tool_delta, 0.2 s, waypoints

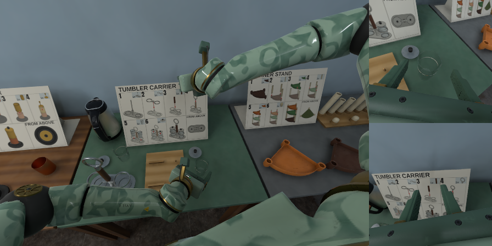R 13 320 479, -28 55 78, 94 0 33, 40. L 51 564 264, 43 56 71, 85 0 -52, 85. Base. Camera 1463, 0 75 66, 100 0 0

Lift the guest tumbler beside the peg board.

R500500500 L492499525500500500500 B500500500
